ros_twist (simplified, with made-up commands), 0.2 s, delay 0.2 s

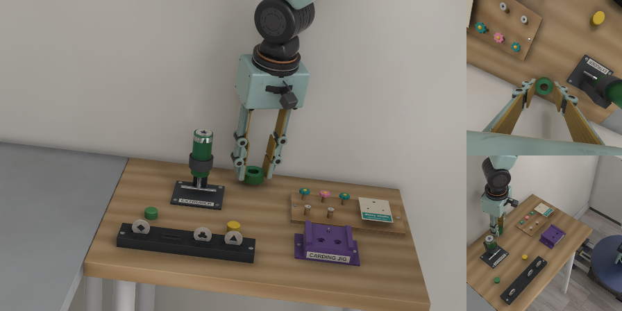R 625 -542 43, 6 -15 -99, 93 36 0, 47. Camera 642 822 734, 2 -90 -44, -99 -7 10

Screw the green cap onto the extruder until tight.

twist: {linear: {x: 0.026, y: 0.041, z: 0.085}, angular: {x: 0.01, y: 0.02, z: 1.03}}
gripper: {position: 0.039}
